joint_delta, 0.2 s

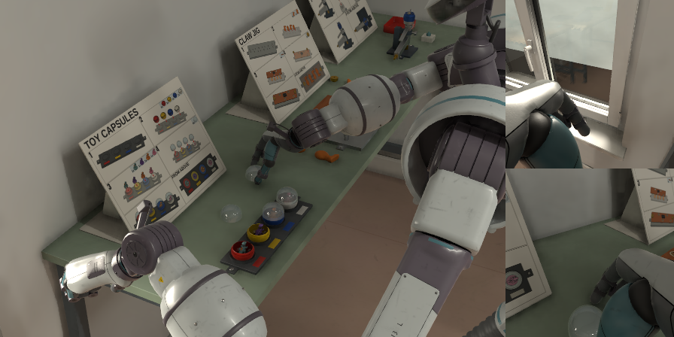R joints 63 61 -67 117 13 -75 132, 686 -317 21, 41 25 -88, 53 -85 0, 43, tips 22 15 153, 21 101 155, 9 54 92. L joints 32 43 -1 114 31 -73 65, 715 401 137, 30 -39 -87, -79 -62 0, 40, tips 22 -17 153, 22 -99 155, 8 -54 92. Torso joints 482. Camera -48 1286 1113, 36 -77 -53, -91 -42 -1

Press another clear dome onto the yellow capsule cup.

R500501500500499500500497t500503500i500497500m500500500 L500500500500500500500499t500500500i500500500m500500499
